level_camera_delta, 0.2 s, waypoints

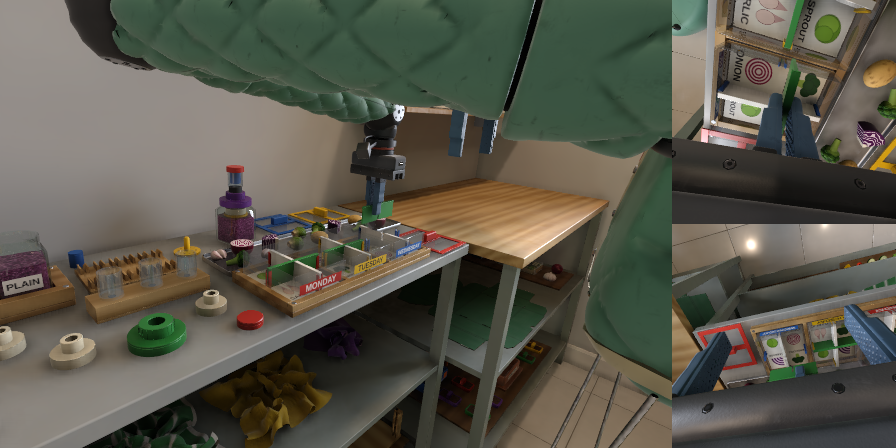R 240 55 688, 0 100 0, -69 0 -73, 110. L 96 211 835, 0 100 -1, -76 0 65, 6. Base. Camera 1164, 2 29 96, 100 -6 0

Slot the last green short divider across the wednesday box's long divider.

R500500500 L517510508500505500494 B500500500
